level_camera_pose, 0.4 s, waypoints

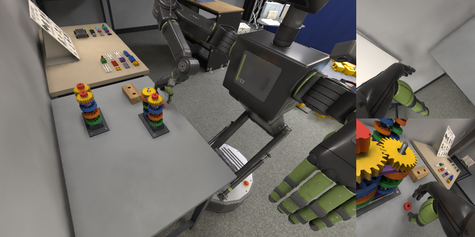R -35 511 629, 0 100 0, -89 0 46, 42, tips 15 18 124, 24 75 125, 6 75 126, -10 41 65, -22 39 59. L 221 256 121, 0 100 0, 85 0 53, 96, tips 15 12 123, 21 -106 124, 4 -106 125, -13 -107 122, -28 -104 102. Base. Camera 565, 5 71 70, 100 -7 0
R491628407500600500411500546042t500500500i500500500m500500500r500500500l500500500 L555564280500600500585500553096t500500500i500500500m500500500r500500500l500500500 B500500500

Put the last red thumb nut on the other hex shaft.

R491637407500600501411500546042t500499500m499501499
